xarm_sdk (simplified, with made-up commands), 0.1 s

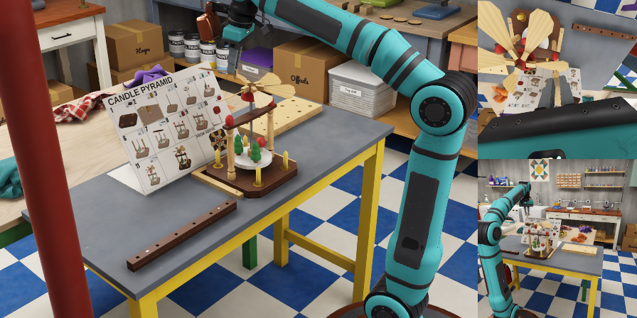R 564 82 373, 18 9 -98, -38 93 1, 11. Base. Camera -463 1129 904, 61 -63 -48, -73 -68 -3
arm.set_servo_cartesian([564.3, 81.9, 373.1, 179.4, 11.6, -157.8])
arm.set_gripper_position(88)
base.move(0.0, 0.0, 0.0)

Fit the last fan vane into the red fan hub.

arm.set_servo_cartesian([594.0, 28.8, 377.9, 179.9, 11.5, -153.7])
arm.set_gripper_position(0)
base.move(-0.2, -0.1, 0.0)
